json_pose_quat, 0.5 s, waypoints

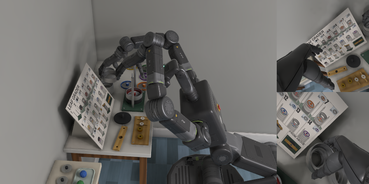R 635 -238 148, 0 0 -100, 98 22 0, 95, tips 16 -7 124, 22 102 125, 3 102 125, -13 98 122, -28 96 107. L 476 70 350, 0 0 -100, -100 0 0, 96, tips 15 12 123, 21 -106 124, 4 -106 125, -13 -107 122, -28 -104 102. Base. Camera 343 1272 1132, 7 -81 -59, -100 -8 0
{"right": {"position": [0.635, -0.238, 0.148], "rotation": [0.000, 0.626, 0.780, 0.002], "gripper": 0.095, "thumb": [0.016, -0.007, 0.124], "index": [0.022, 0.102, 0.125], "middle": [0.003, 0.102, 0.125], "ring": [-0.013, 0.098, 0.122], "little": [-0.028, 0.096, 0.107]}, "left": {"position": [0.476, 0.070, 0.350], "rotation": [0.000, 0.707, -0.707, -0.001], "gripper": 0.096, "thumb": [0.015, 0.012, 0.123], "index": [0.021, -0.106, 0.124], "middle": [0.004, -0.106, 0.125], "ring": [-0.013, -0.107, 0.122], "little": [-0.028, -0.104, 0.102]}, "base": [0.000, 0.000, 0.000]}

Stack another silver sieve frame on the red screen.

{"right": {"position": [0.535, -0.173, 0.142], "rotation": [0.000, 0.653, 0.757, 0.002], "gripper": 0.079, "thumb": [0.015, 0.045, 0.122], "index": [0.020, 0.074, 0.128], "middle": [0.005, 0.081, 0.124], "ring": [-0.012, 0.091, 0.122]}, "left": {"position": [0.476, 0.071, 0.350], "rotation": [0.001, 0.707, -0.707, -0.001]}}
